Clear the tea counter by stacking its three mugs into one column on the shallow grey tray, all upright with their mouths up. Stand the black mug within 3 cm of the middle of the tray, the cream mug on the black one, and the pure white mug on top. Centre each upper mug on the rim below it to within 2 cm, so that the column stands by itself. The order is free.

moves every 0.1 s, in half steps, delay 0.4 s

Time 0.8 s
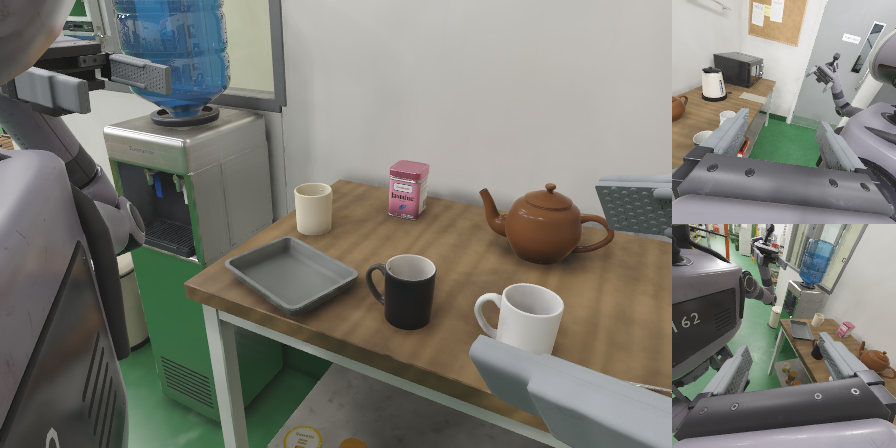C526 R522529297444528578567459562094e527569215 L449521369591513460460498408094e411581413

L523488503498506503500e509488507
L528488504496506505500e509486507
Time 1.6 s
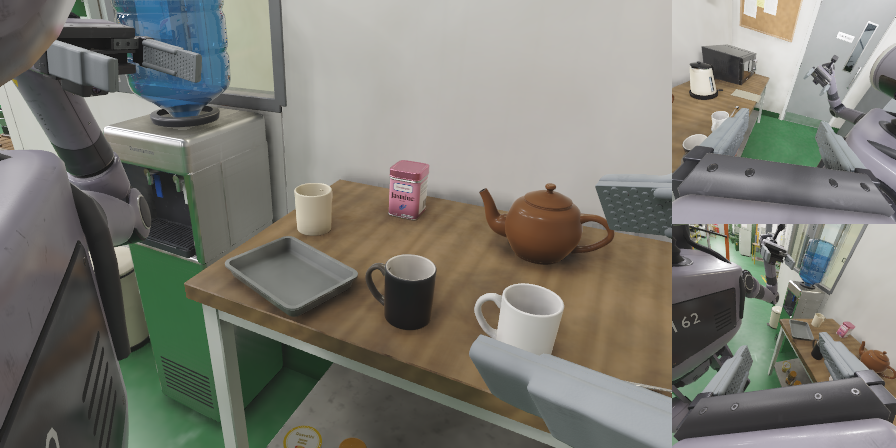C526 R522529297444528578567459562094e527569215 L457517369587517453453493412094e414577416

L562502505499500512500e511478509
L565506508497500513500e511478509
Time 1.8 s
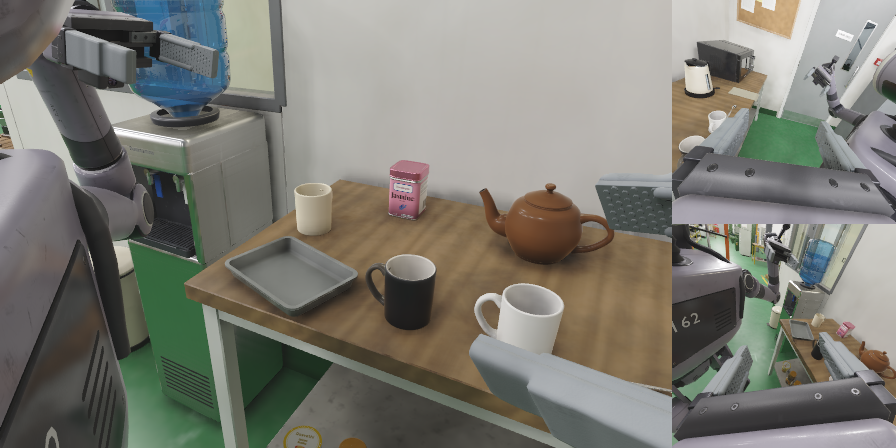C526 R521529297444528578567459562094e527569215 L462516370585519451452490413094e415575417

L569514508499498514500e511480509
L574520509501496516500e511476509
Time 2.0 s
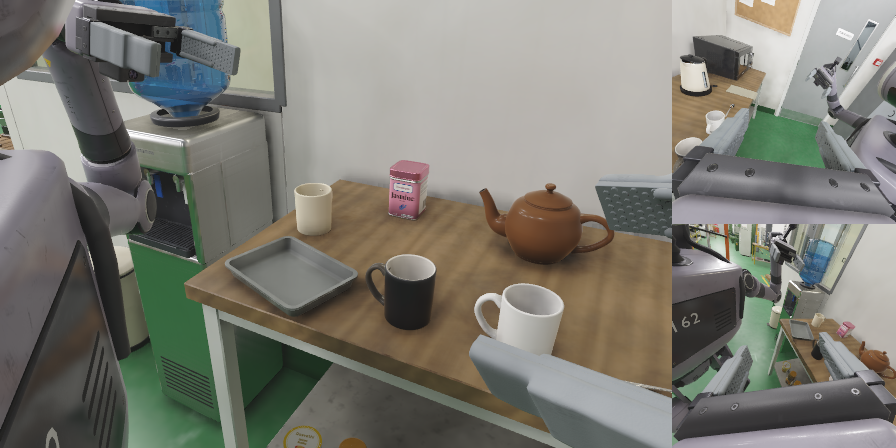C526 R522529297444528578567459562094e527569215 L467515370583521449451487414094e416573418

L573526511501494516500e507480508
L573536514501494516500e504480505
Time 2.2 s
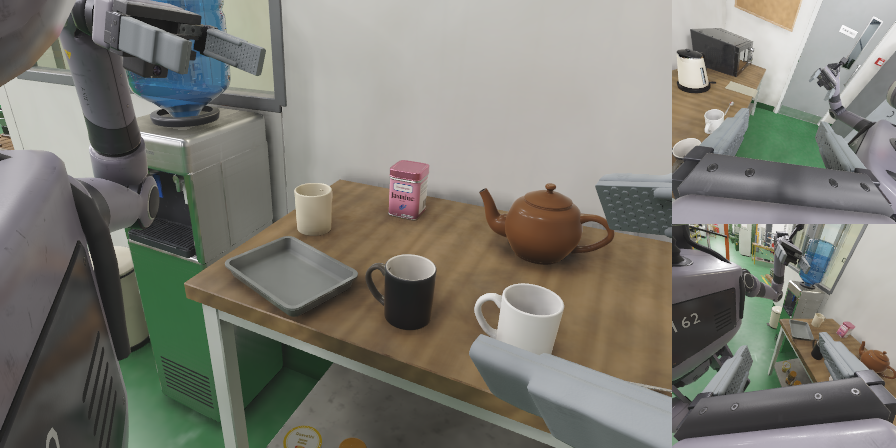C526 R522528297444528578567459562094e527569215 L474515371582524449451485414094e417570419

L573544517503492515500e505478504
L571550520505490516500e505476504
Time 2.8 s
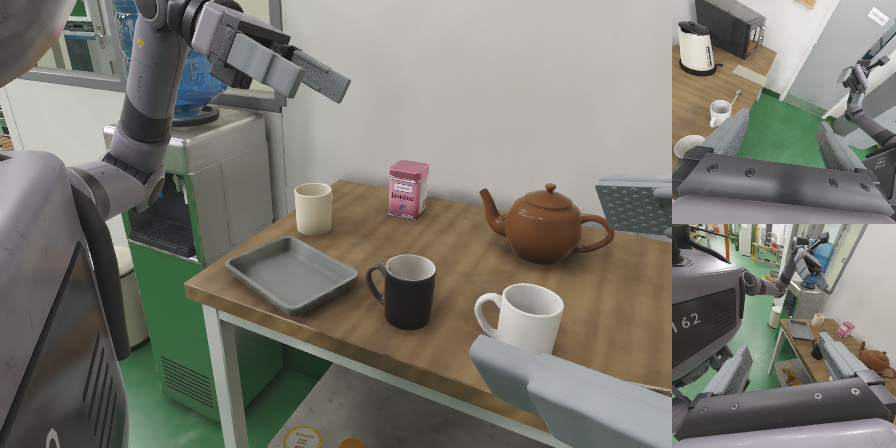C526 R522528297444528578567459562094e527569215 L496524374579539452458478412094e419563421

L545576537511488516500e496480502
L539580541512486517500e492484504
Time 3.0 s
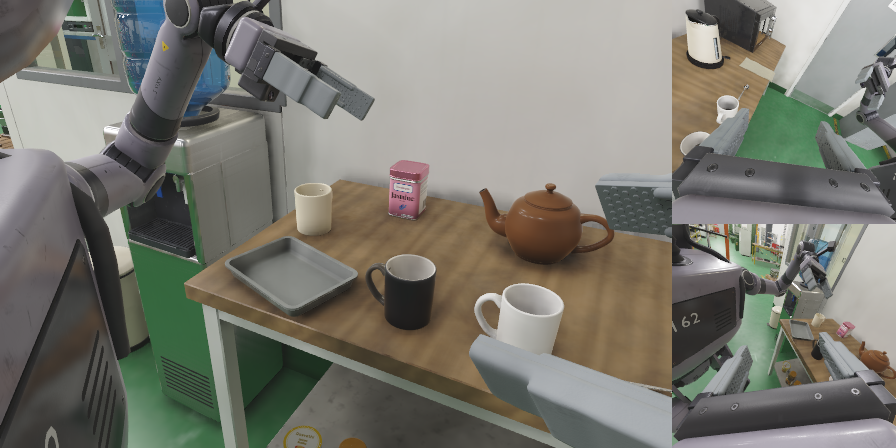C526 R521529297444528578567459562094e527569215 L503530376577545456462477410094e419560422

L531580545513486515500e493484502
L523580546513488515500e494486501
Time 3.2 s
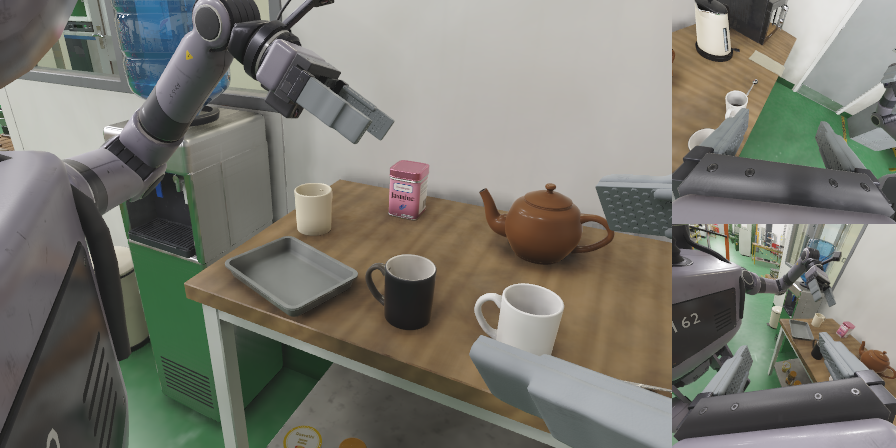C526 R522529297444528578567459562094e527569215 L510537379576551460467478408094e419558422

L517580546512490514500e489486501
L510576546512490514500e489486501
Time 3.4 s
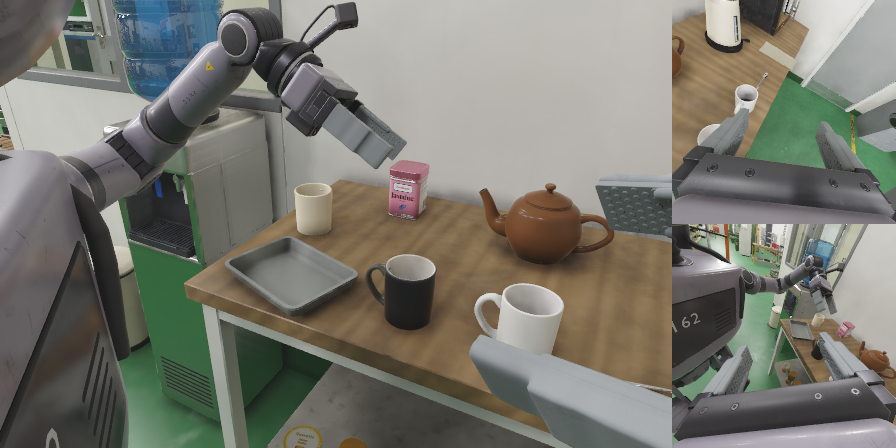C526 R522529297444528578567459562094e527569215 L515545383574557466472479406094e419557422

L503572545512490514500e492488501
L500568546513490513500e492488501
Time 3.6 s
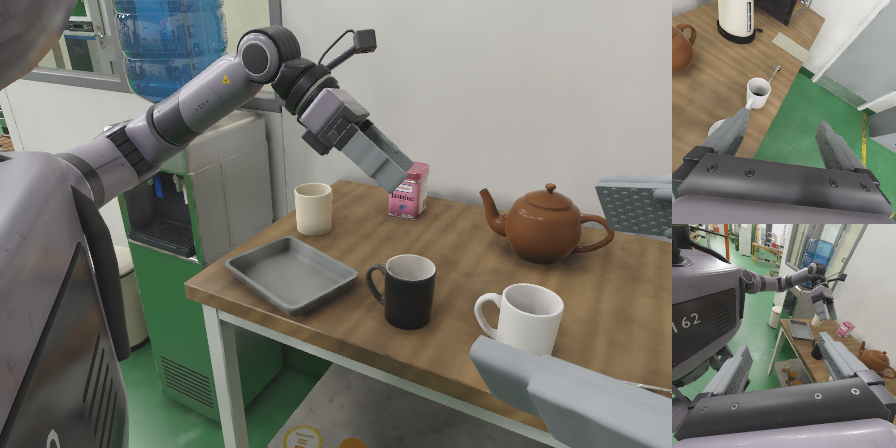C526 R522529297444528578567459562094e527569216 L518554387572563472478482404094e419555423

L497564543511492511500e493494499
L493556538510492510500e493496499
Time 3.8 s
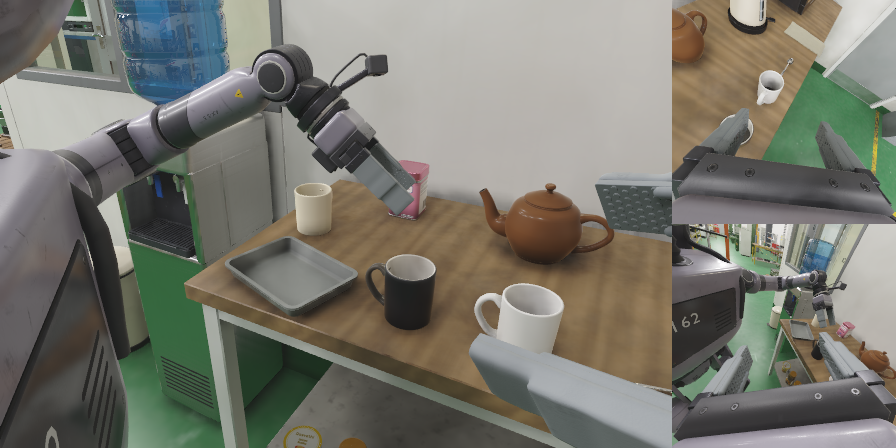C526 R521529297444528578567459562094e527569215 L520562392570568477482486403094e418553423

L490552535509494512500e494494501
L489546530508494509500e494492501
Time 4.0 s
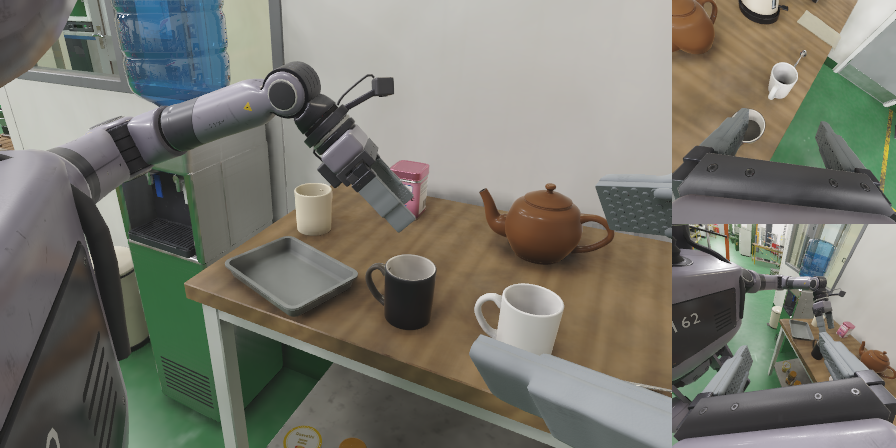C526 R522529297444528578567459562094e527569215 L521570397567573483487489402094e417552423

L492538527507496508500
L491530521505496506500
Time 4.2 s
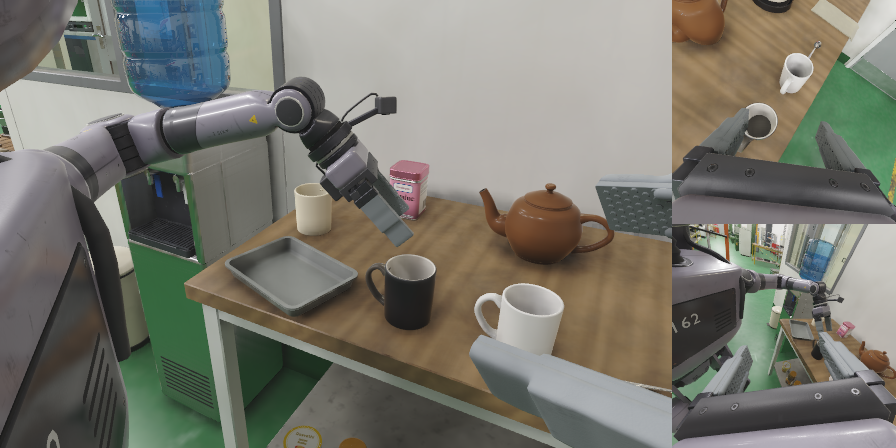C526 R522529297444528578567459562094e527569216 L521577401564576488490493401094e416551423

L492524517504498505500
L494516511503498502500
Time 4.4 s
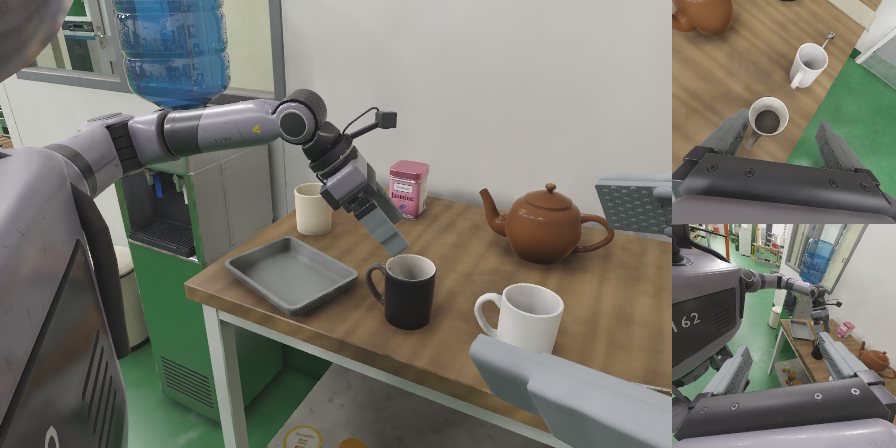C526 R521529297444528578567459562094e527569215 L520582405561579492492495400094e415551423

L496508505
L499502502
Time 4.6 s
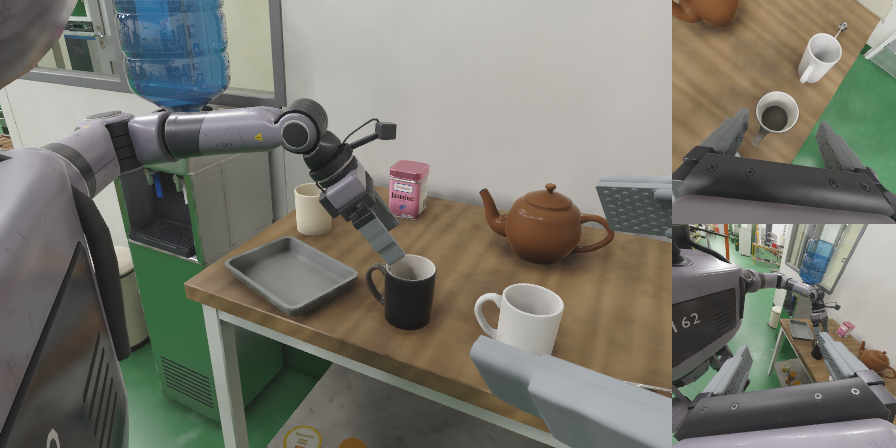C526 R522529297444528578567459562094e527569215 L519586408559580495494498400094e415550423

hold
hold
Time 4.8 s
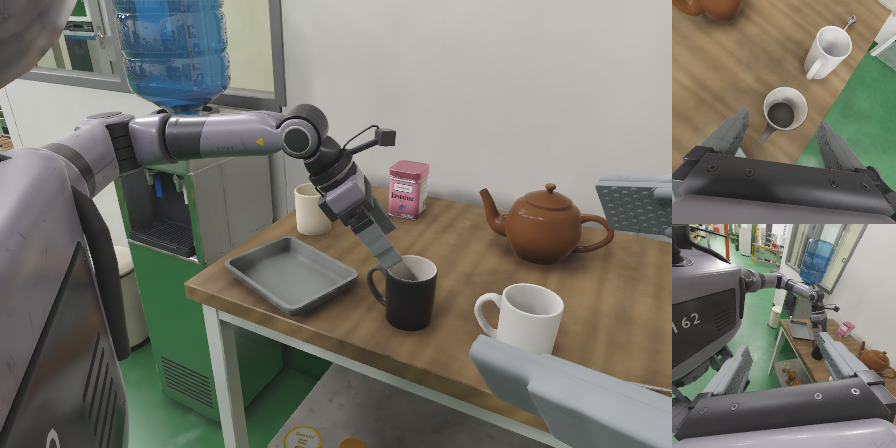C526 R522529297444528578567459562094e527569216 L518589410558582496495499400094e414550423

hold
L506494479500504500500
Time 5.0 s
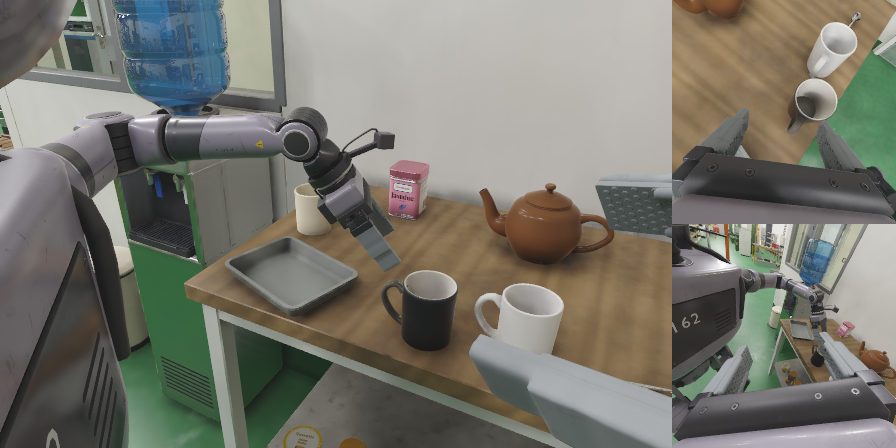C526 R522529297444528578567459562094e527569216 L517590410557582497496500400094e414550423

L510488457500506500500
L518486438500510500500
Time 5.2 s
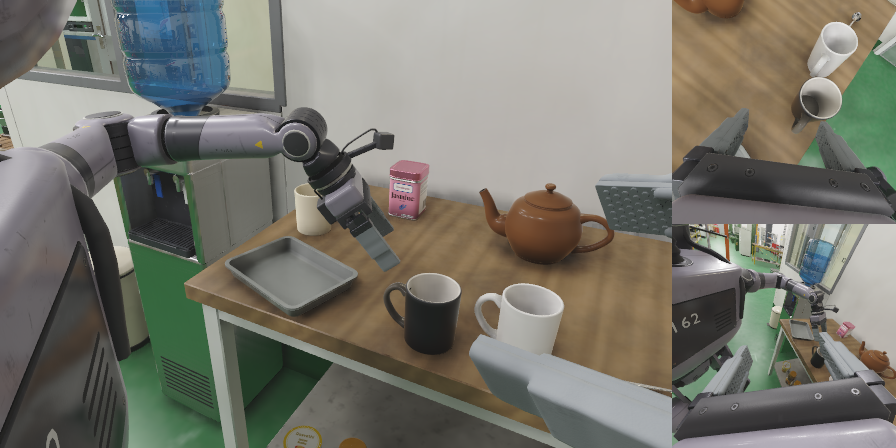C526 R522529297444528578567459562094e527569216 L517590411557582497496500400094e414550423

L523490434500510500500
L524504450
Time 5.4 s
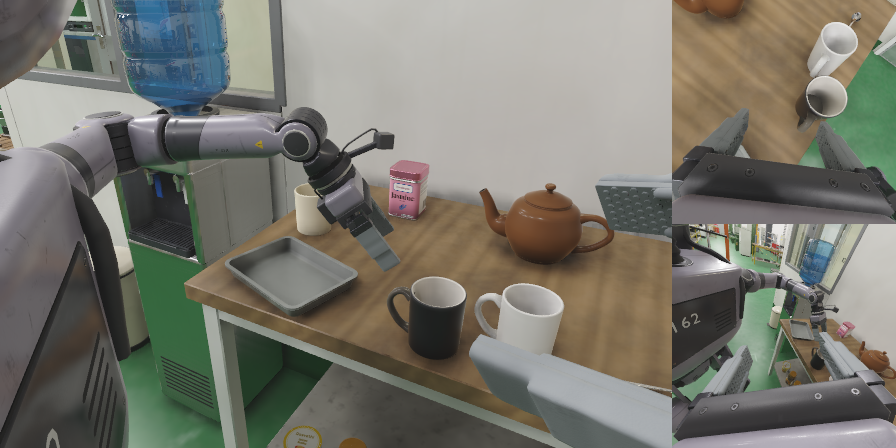C526 R522529297444528578567459562094e527569216 L517590411557582497496500400094e414550423

L521518476
L515518491
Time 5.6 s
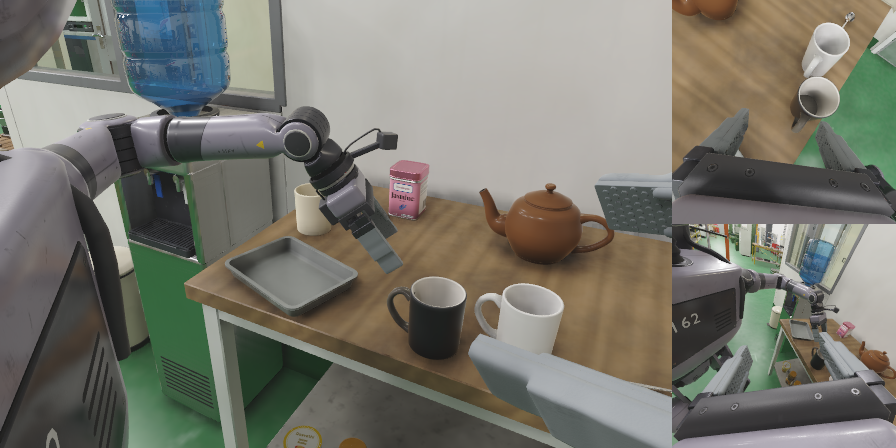C526 R522529297444528578567459562094e527569216 L519589406557582496493500400094e416551423

L508512496
hold
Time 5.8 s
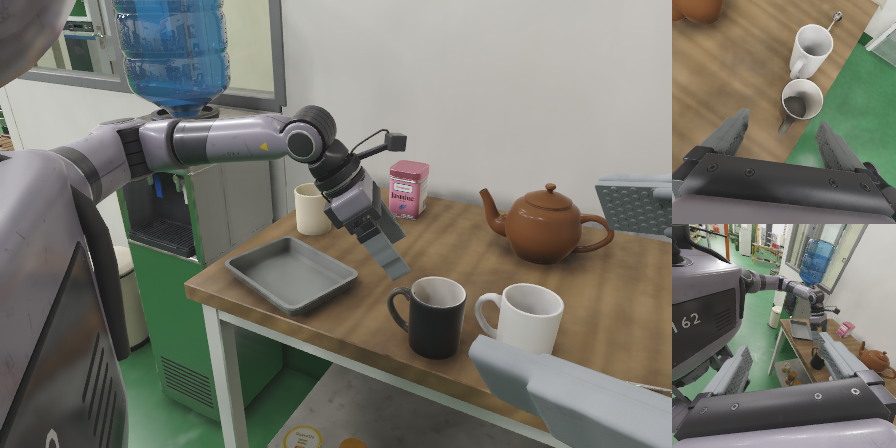C526 R521529297444528578567459562094e527569216 L521588399557582494489500401094e420553423

L502502501
hold
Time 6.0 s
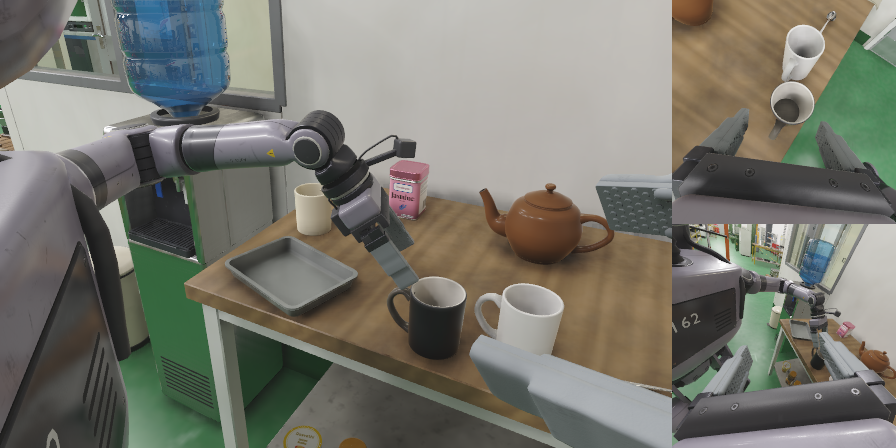C526 R522529297444528578567459562094e527569216 L523589396557582494489500401094e423555423

hold
L513512490
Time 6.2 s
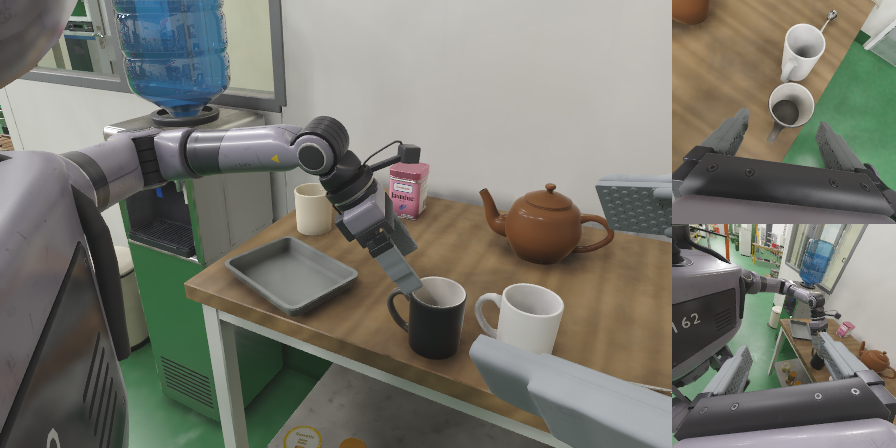C526 R522529297444528578567459562094e527569216 L524590396557582494489500401094e424556422

L526526482e528512497
L539548482
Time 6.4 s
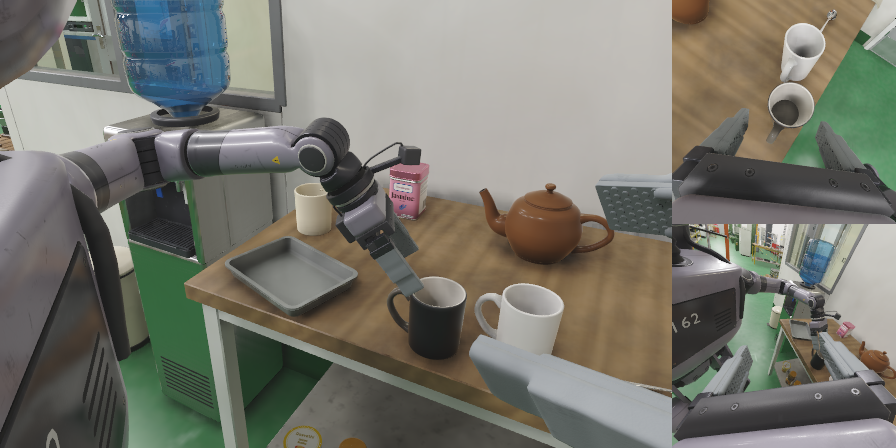C526 R522529297444528578567459562094e527569216 L524591396557582494489500401094e424556422

L544558489
L542560492
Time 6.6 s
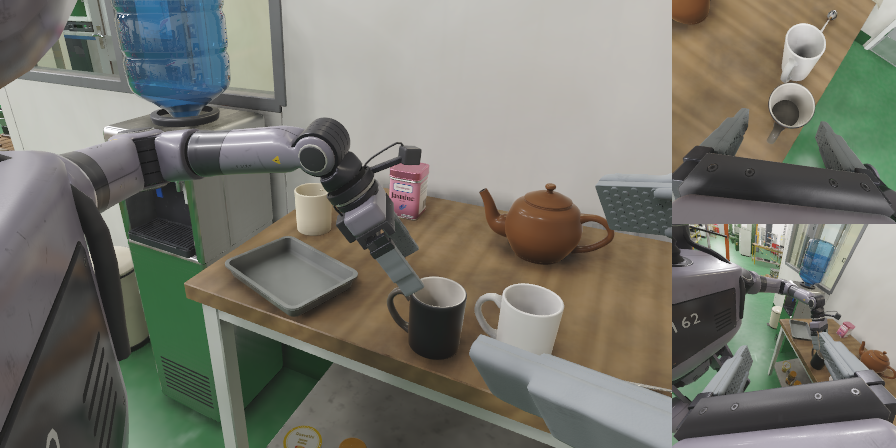C526 R522529297444528578567459562094e527569216 L524591396557582494489500401094e424556422

L534550496
L525538497500500500500
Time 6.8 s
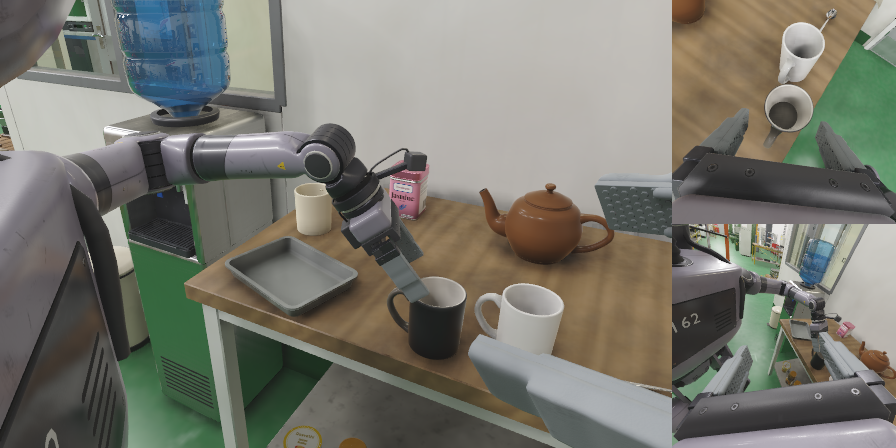C526 R521529297444528578567459562094e527569216 L527593394557582493489500401094e427558422

L517526498
L508514499
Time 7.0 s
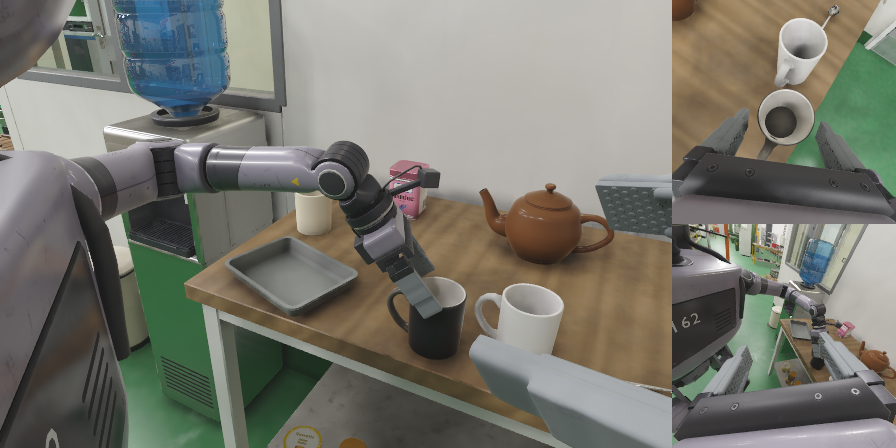C526 R521529297444528578567459562094e527569215 L532599393557582494489500401094e432561421

hold
hold
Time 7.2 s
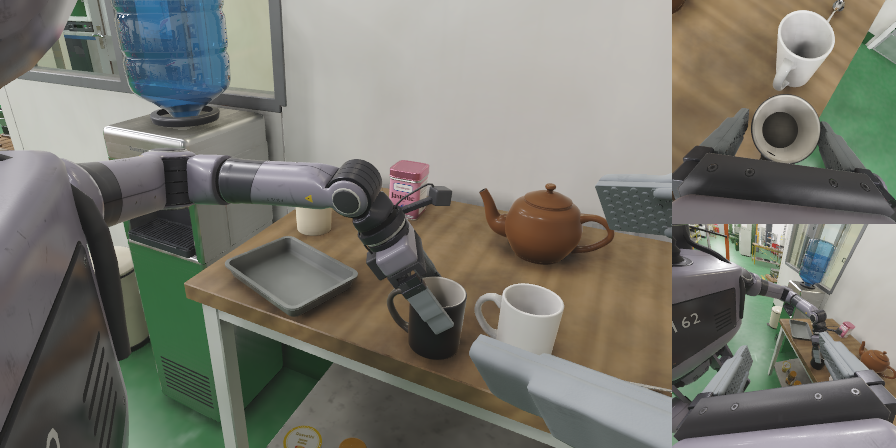C526 R522529297444528578567459562094e527569215 L536605392557582493489500401094e435564420

L500500500500500500474
hold
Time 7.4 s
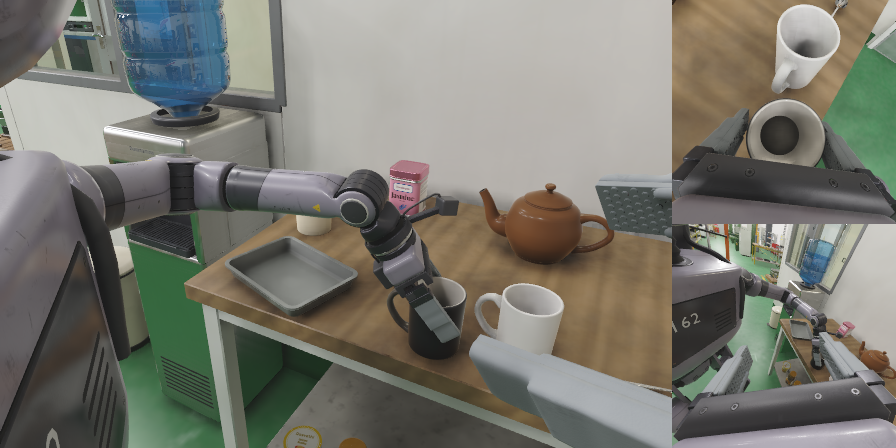C526 R522529297444528578567459562094e527569215 L538607392557582493489500401094e437565419

hold
hold
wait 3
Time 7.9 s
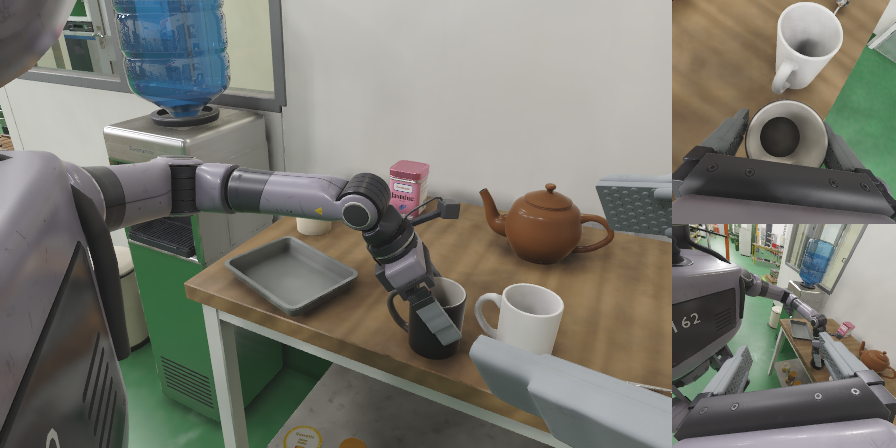C526 R522529297444528578567459562094e527569215 L538608392557582493489500401094e437565419

hold
hold
hold
